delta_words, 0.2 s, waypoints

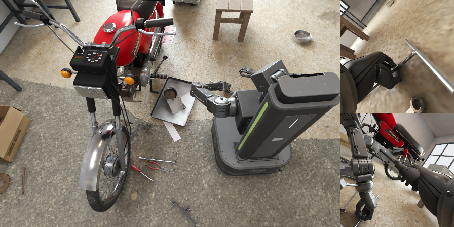R 448 1351 1022, -64 74 19, -62 -65 45, 0, tips 54 80 67, 20 67 88, 4 71 93, -11 66 88, -27 58 76. L 366 1551 1031, 0 100 0, -58 0 -81, 0, tips 15 -39 90, 16 -46 91, 5 -36 54, -8 -35 49, -18 -35 43. Base. Camera 1551, -7 88 47, 100 7 0

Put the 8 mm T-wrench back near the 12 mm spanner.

R right 0t500500500i500500500m500500500l500499500 L up 1 tipaway 0 open 12t499518501i498488500m500499508r500501505l501502506 B500500500
